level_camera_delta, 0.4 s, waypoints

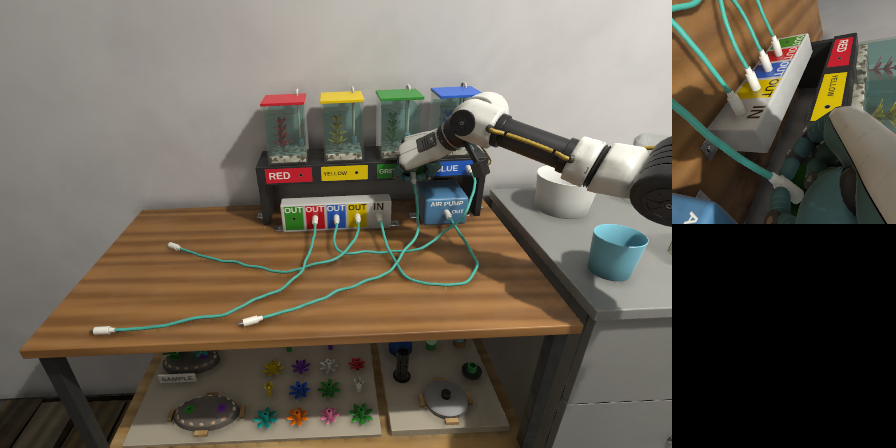R 154 358 849, -2 81 59, -100 0 -4, 2, tips 18 33 107, 19 55 108, 7 45 63, -10 44 56, -22 42 51. Base. Camera 466, -2 48 88, 100 4 0

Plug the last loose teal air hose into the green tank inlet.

R501491501500500500498t498504497i503488491m500500500r500500500l500500500 B500500500
